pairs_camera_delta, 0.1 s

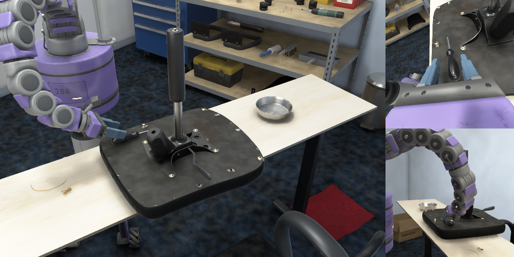R -254 5 1256, 72 20 66, 51 49 -71, 52. Base. Camera 826, -1 -82 -57

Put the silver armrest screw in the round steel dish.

position x=+12 y=-31 z=+6 rotation rx=-2.9 ry=+0.0 rz=+9.8 grip=-8 | base forward=+0 left=+0 turn_left=+0.0
